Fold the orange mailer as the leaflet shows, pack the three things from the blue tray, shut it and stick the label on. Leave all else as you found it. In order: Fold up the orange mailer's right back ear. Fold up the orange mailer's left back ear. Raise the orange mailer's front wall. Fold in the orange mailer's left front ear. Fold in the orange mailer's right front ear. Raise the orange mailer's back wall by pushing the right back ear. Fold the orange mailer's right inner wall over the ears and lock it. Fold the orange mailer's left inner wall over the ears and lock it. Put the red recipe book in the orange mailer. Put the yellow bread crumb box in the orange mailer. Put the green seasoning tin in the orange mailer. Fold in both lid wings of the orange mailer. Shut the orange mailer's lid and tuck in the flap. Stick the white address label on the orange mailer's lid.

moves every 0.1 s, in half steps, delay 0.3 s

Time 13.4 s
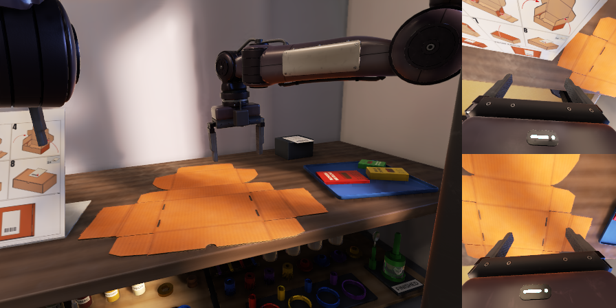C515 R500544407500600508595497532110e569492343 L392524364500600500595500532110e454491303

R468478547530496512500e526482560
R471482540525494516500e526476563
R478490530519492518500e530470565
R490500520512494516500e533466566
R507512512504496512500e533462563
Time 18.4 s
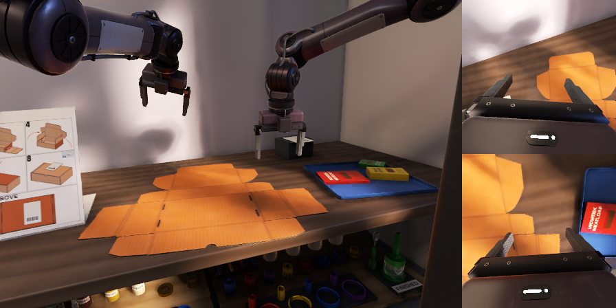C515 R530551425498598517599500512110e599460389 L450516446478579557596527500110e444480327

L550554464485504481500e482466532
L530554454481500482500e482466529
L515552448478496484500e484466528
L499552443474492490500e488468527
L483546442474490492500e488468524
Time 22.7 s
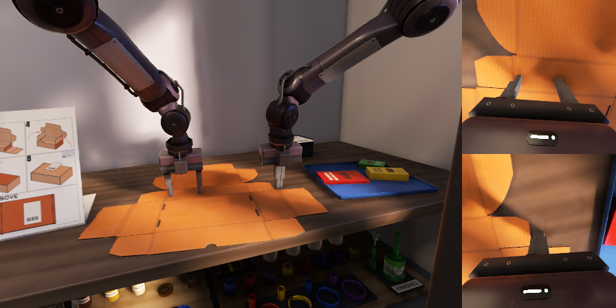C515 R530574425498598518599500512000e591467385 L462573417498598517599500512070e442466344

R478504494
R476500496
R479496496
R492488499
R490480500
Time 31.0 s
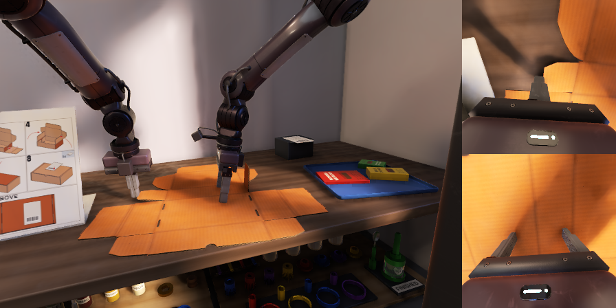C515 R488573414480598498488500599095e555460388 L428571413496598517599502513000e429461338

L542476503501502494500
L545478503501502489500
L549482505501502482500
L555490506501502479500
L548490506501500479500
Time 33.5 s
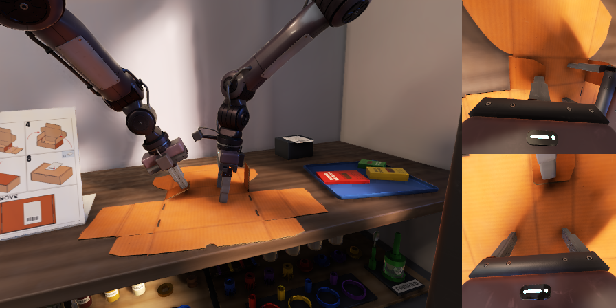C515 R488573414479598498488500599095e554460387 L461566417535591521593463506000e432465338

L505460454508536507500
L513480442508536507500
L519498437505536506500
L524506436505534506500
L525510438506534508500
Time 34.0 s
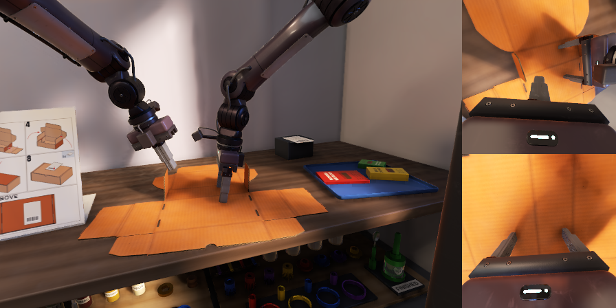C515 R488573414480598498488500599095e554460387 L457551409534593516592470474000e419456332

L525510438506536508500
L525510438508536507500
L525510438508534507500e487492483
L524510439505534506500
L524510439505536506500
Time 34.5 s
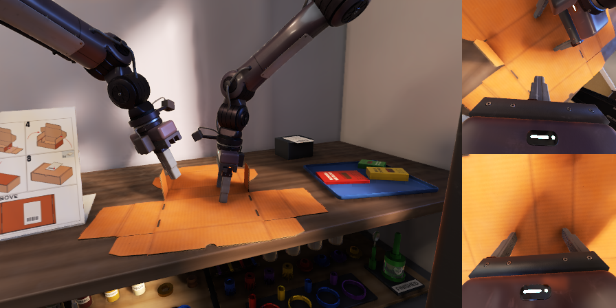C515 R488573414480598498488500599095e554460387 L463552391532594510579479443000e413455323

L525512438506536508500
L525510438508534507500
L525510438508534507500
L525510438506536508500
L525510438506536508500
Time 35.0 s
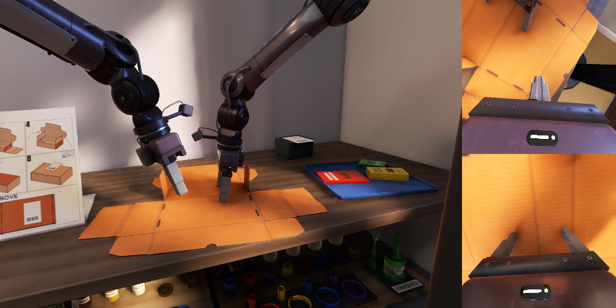C515 R488573414480598498488500599095e554460387 L470555373528596506556488418000e410454318

L525512438505534506500
L523522444505532506500
L519532455506530505500
L510536474504518502500e509512505
L504534492501506502500
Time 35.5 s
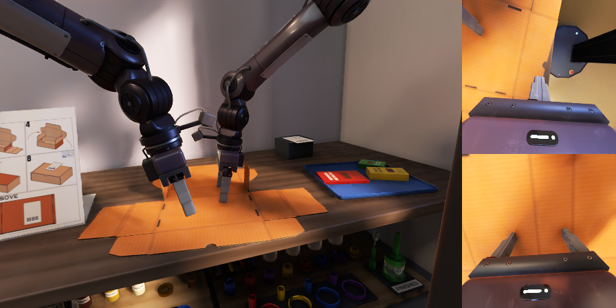C515 R488573414480598498488500599095e554460387 L477558355523597503526497403000e409455313

L501522502
hold
hold
hold
hold
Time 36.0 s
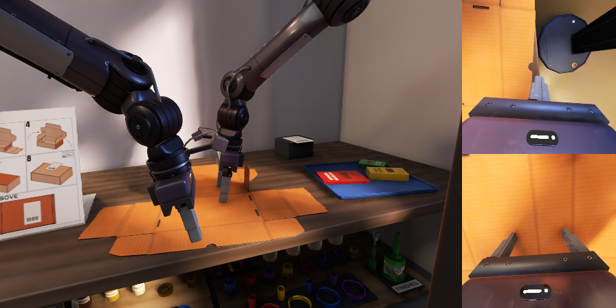C515 R488573414480598498488500599095e554460387 L480566349521598503511500401000e411458313

hold
L498502504
L499502506
hold
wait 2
L500520500500500503500
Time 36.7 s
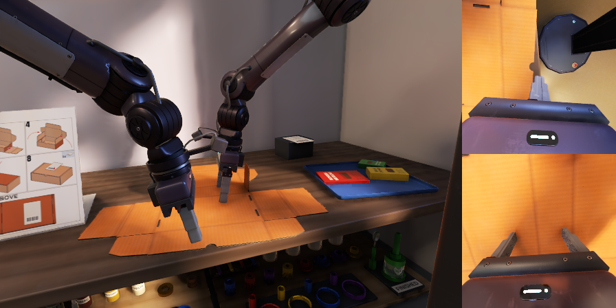C515 R488573414480598498488500599095e554460387 L479567350521598503511500401000e411458314

L500540497498500504500
L500540497498500504500
L500530500501500504500
L499516506
L502506509
L499506516
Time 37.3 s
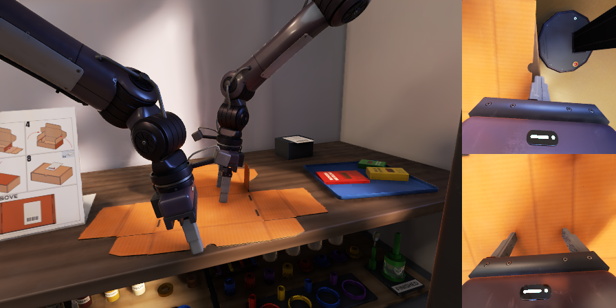C515 R488573414480598498488500599095e554460387 L479573349518598502511500401000e414462315

L500504523
L498500524
L501496514
L501490514
L499480516
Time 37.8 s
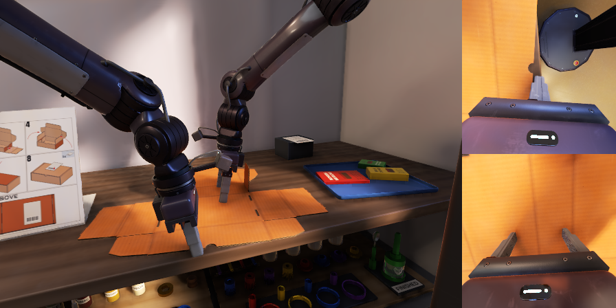C515 R488573414480598498488500599095e554460387 L479574351517599502511500401000e415462317

L500474520
L500470523
L501468527
L502466532
L501466534507498499500
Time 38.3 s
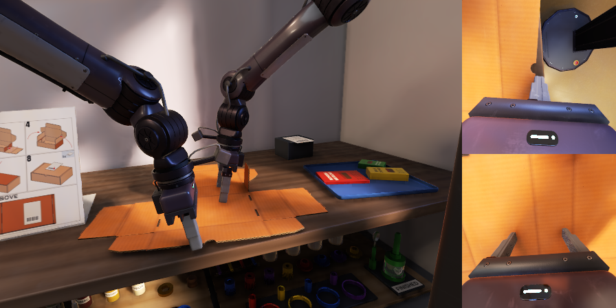C515 R488573414480598498489500599095e554460387 L479571352517599501511499401000e414461317

L501466537513496500500
L501470540521496501500e485482494
L500474543526496500500
L499478551527496502500
L498486557530494502500
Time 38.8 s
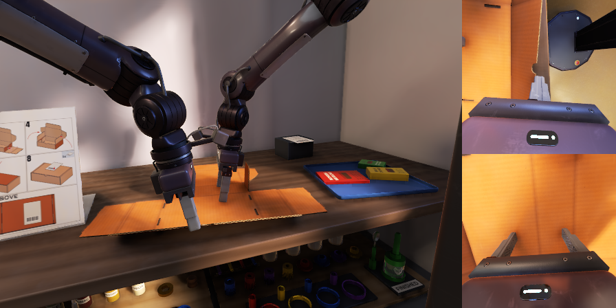C515 R488573415480598498489500599095e554460387 L478564356517599503512501401000e412458317

L499496564532494503500
L496504561532494503500
L495506559532494503500
L493512556532494503500
L492522552525494503500
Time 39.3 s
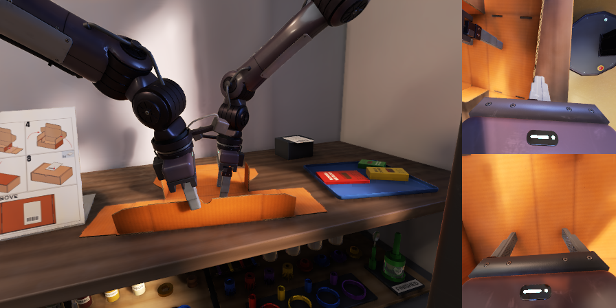C515 R488573415479598498489500599095e554460387 L477559368513595528515526405000e409456314

L494530548517496502500
L495532536
L496528524
L496522518
L496516511
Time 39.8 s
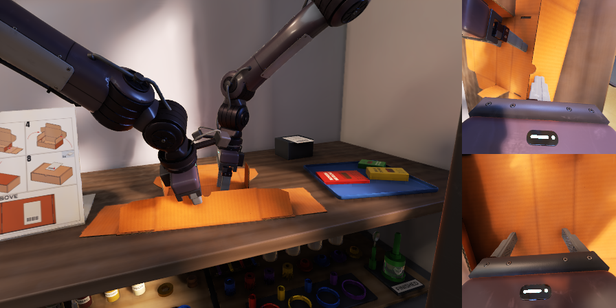C515 R488573415479598498489500599095e554460387 L476564382510586550519548414000e413460314

L497496492495500504500e495492504
L500474470491500505500e484480495
L500462442485500504500
L499460420484502505500
L487478411484502505500
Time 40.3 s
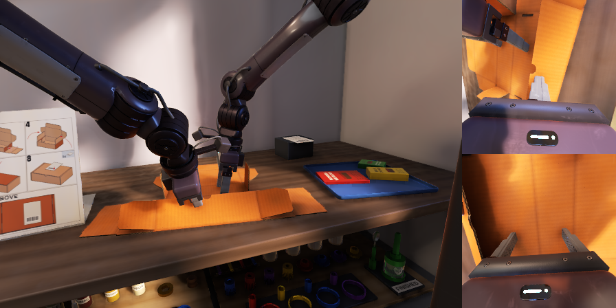C515 R488573415479598498489500599094e554460387 L476565383509586550518548414000e414461316

L474498414484502505500
L450510435482502506500
L427514458483502508500
L414514473484502505500e481466482
L411518480484500505500e484470489
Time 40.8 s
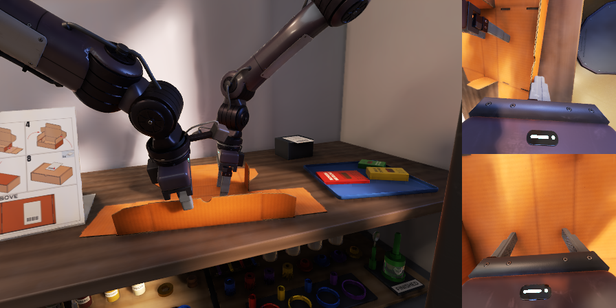C515 R488573415479598498489500599094e554460387 L473558363505592538515537408000e407455307

L423526492485500507500
L440534501486502505500
L459534506490502503500
L476526508494500502500
L489514506497500502500
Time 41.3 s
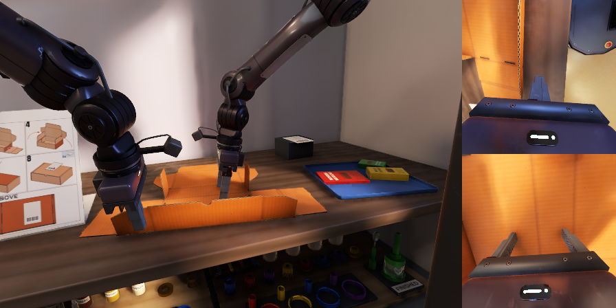C515 R488573415480598498489500599094e554460388 L451564356500597523513523403000e403448302

hold
hold
hold
hold
L487494523
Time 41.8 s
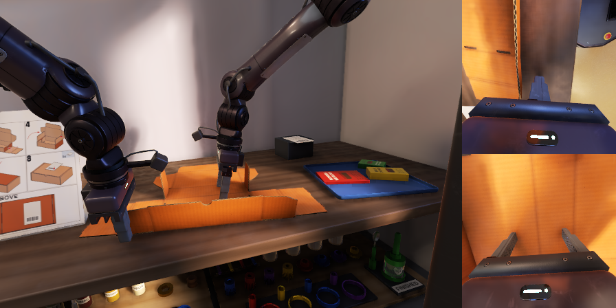C515 R488573415480598498489500599094e554460388 L444569357498598518511518402000e404450305

L474488545
L477484556
L490480559
L508478559
L524478560
L543482553e522508551
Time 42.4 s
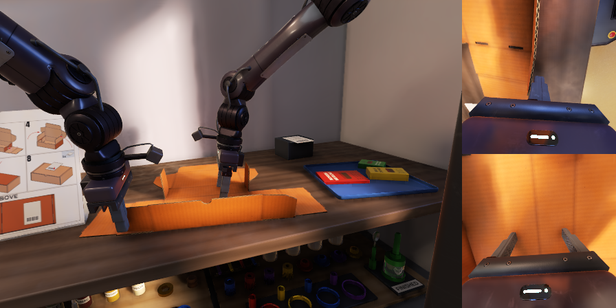C515 R488573415480598498489500599094e554460388 L440567365498598518511518402000e404449308

L559486543
L566492527
L566498510
L564504491
L560510476
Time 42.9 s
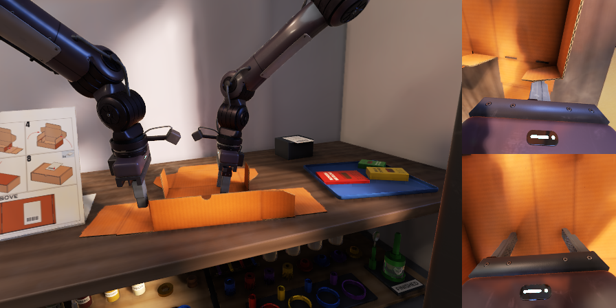C515 R488573415480598498489500599094e554460387 L448562380498598517511518402000e409451319

L547514466
L535516463
L522518470
L515518481
hold
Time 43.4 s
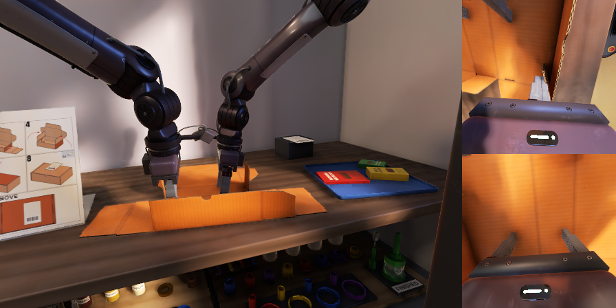C515 R488573415479598498489500599094e554460387 L464563378498598518511518402000e414456323

L509514495
L496510511
L479506529
L464504538e498488514
L450504536
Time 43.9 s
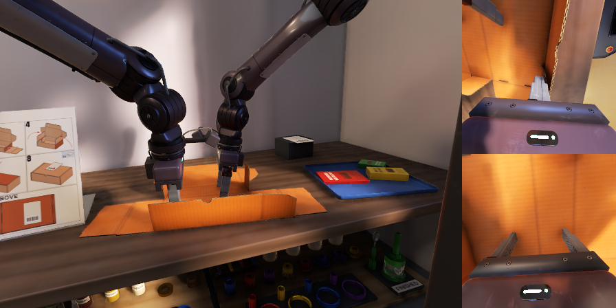C515 R488573415480598498489500599094e554460387 L465564374497598518512518402000e414457322

L430508524
R505514491 L415510508
R507492489500500497500 L418496480
R510462490504500495500 L437478461
R508428497508500497500e538460536 L481460482498500497500
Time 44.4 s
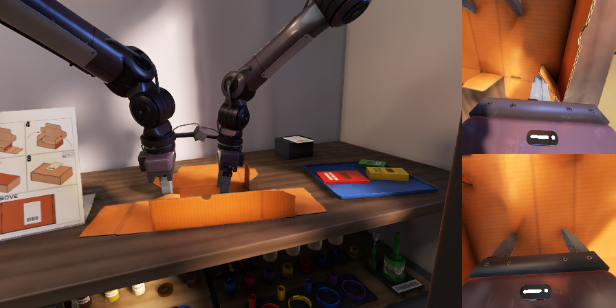C515 R488573415479598498489500599095e554460387 L457563384498598518512518402000e413454324

R514410495506500495460 L521448514498500494540
R519410493505500496460 L550448532495502491540
R520418487505500496460 L567456537493502491540
R533444464505500494500 L578474536493502491540
R545472440505502494500 L583496529493502488540e540516558
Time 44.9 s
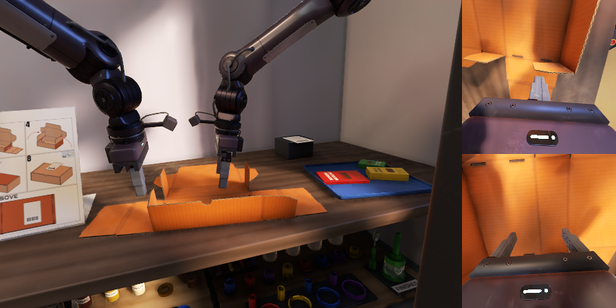C515 R489560413483599501489497599095e563453395 L446555382501599516512516402000e407448318

R552492427505502494460e538498503 L578520523493502488540
R554500423505500494460 L569538520494502489540
R554502426505500494460 L544562511494502489538
R555504424505500494463 L517582502494502489500
R552502427506502495500 L502582499494500489500
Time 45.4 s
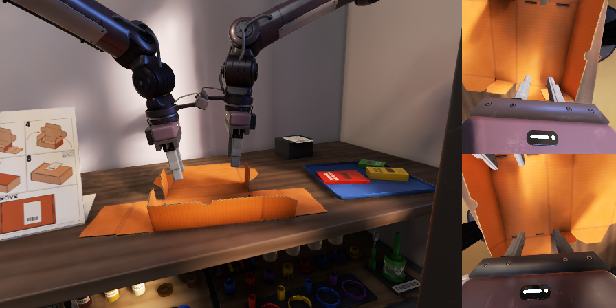C515 R499547402488599507490492599051e576448399 L467551391512599509511508401042e416451332

R552502427505502494500e516510495 L499570498495500491500
R552502427505500494500e511510494 L500552497498500494500
R552502427505500494500e509516493 L500538497499500496500
R547502433504500495500e504516492 L502520499
R540504447504500495500 L500522500
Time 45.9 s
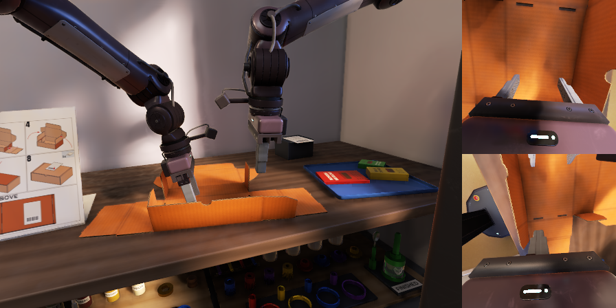C515 R514547382493599513490487599000e584451397 L473571393522598503511501401080e427461337

R529502462
R520502474502502499500
R511502489
hold
hold
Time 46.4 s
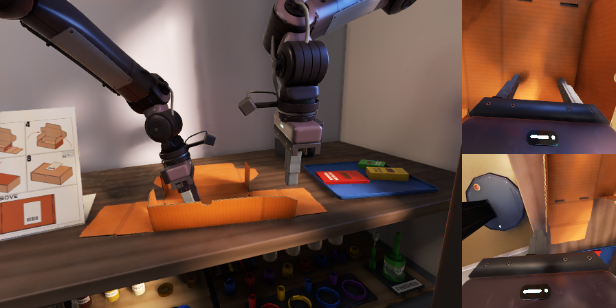C515 R526548365497599517489483598000e585455395 L473573393524597503511500401080e429462338

hold
hold
hold
R498500504
hold
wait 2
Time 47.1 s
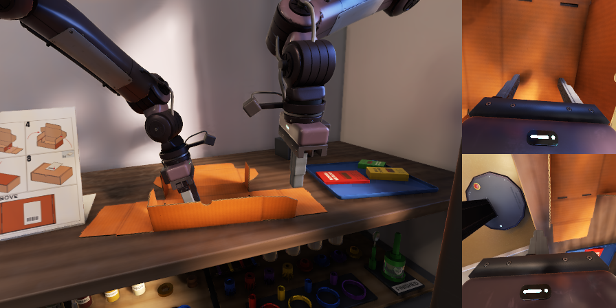C515 R527548363498598517490483598000e585456394 L473573393524597502511500401080e429462338

R501520507
R499542516
R495558516
R491564515e484514492
R489558509
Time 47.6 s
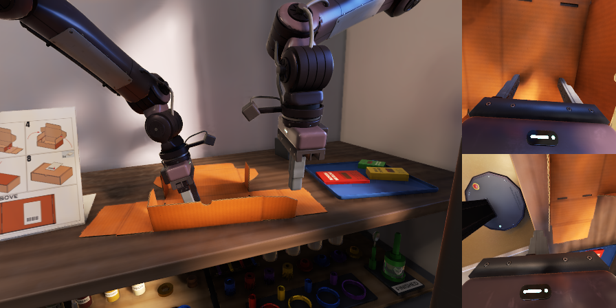C515 R527551364498598517490483598000e586456394 L473573393524597502511500401080e429462338

R488546507
R490536503
R496526505
R506508521
R512492539
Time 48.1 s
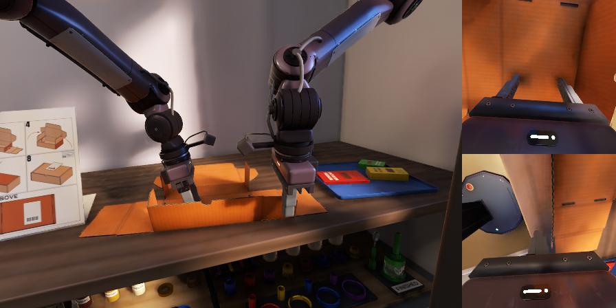C515 R524567367498598517490483598000e583460392 L473573393524597502511500401080e429462338

R508484552500500500500
R500480556e507474515
R484478558e491476515
R468480557
R447484546
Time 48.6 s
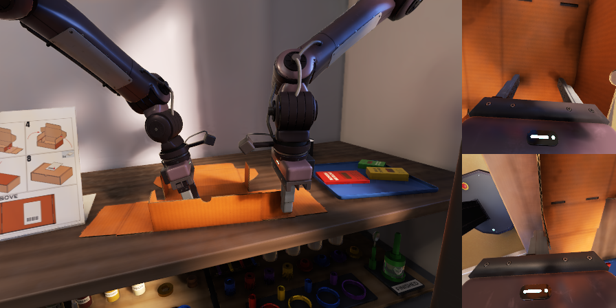C515 R525566376498598517490483598000e584458393 L473573393524597502511500401080e429462338

R434486533
R433492514
R435498497
R438506479e438512485
R447510468
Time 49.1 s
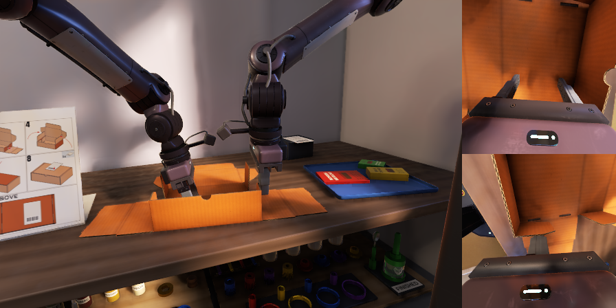C515 R513562388498599517490483598000e577455395 L473573393524597502511500401080e429462338

R462512461
R477514460
R488516471
R492516483
hold
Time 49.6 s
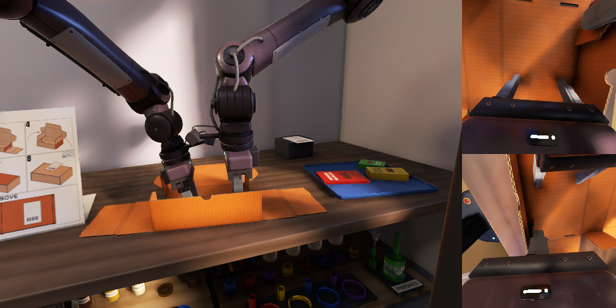C515 R499563380498598517490483598000e563458391 L473573393524597503511500401080e429462338

R496514498
R506510518
R518506537
R531504550
R546504550
